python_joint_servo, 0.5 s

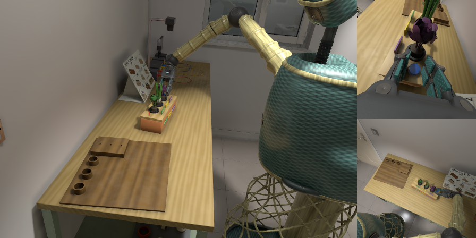R joints 130 42 7 87 16 -64 55, 755 -386 118, -3 79 -62, 100 4 0, 37. Torso joints 657. Base. Camera 349 1071 735, 18 -87 -47, -97 -24 8
arm.servo_j([2.274, 0.734, 0.119, 1.516, 0.276, -1.117, 0.956])
arm.gripper.move(0.037)
torso.move(0.657)
base.move(0.000, 0.000, 0.000)

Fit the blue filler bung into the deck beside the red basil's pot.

arm.servo_j([2.286, 0.740, 0.107, 1.497, 0.270, -1.145, 0.960])
